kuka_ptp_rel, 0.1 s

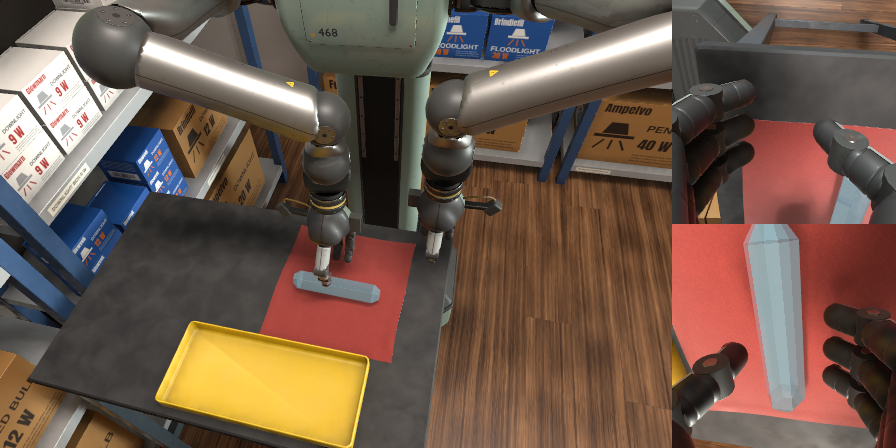R joints 101 8 -113 115 -69 -10 18, 435 -5 67, 21 -1 -98, -98 4 -21, 49, tips 0 -33 145, 23 33 146, 0 33 147, -23 33 147. L joints 108 39 -121 136 -66 -4 -1, 362 178 82, 0 0 -100, 100 -5 0, 38, tips 0 29 145, 23 -27 146, 0 -27 146, -23 -27 146. Torso joints 700. Base. Camera 877 170 796, -58 -20 -79, -23 97 -8

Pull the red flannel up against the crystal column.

R: PTP_REL {A1 0.05, A2 -0.30, A3 0.01, A4 0.04, A5 -0.25, A6 0.01, A7 0.34}
R: GRIP(51.6)
L: GRIP(38.6)
